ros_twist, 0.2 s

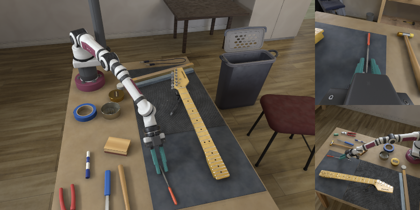R 675 291 868, 74 10 -67, 14 -99 0, 20. Camera 1149 178 1637, -74 15 -66, 20 98 0

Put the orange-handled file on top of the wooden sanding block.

twist: {linear: {x: 0.000, y: 0.000, z: 0.000}, angular: {x: 0.00, y: 0.00, z: 0.00}}
gripper: {position: 0.006}
